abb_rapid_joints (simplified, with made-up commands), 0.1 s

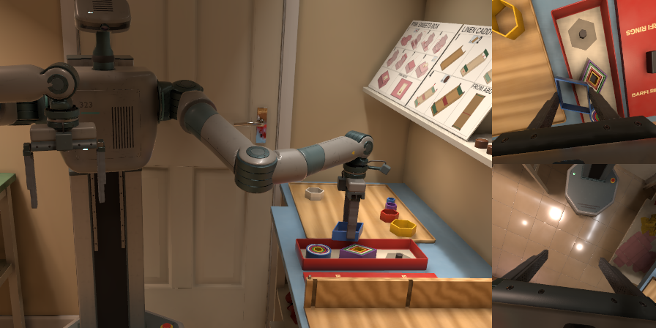R joints 105 33 -88 115 -74 94 -97, 510 -115 274, 0 0 -100, 0 100 0, 128. L joints 76 8 88 100 103 96 -39, 412 663 72, 0 0 -100, 93 -37 0, 71. Torso joints 670. Base. Camera 1619 -95 694, -90 32 -30, 32 95 4
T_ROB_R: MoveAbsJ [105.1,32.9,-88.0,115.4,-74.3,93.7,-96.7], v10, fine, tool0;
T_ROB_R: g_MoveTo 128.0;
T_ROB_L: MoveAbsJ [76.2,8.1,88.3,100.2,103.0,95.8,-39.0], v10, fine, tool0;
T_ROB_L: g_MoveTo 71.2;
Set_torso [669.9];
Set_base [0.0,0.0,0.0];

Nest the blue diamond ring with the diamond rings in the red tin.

T_ROB_L: MoveAbsJ [75.9,7.4,87.1,96.7,104.0,95.9,-47.0], v150, fine, tool0;
T_ROB_L: g_MoveTo 65.2;
